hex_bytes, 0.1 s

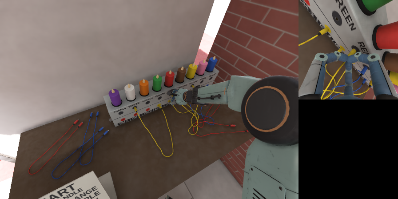R 157 589 498, -27 74 62, 64 -34 69, 0, tips 0 -9 133, 4 3 130, -8 6 134. Base. Head 30 51. Camera 714, 0 78 63, 100 0 0

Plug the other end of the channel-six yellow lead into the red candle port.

80B809806800800800EAF8008008007F97FA7F38067FA7F3800800800800800
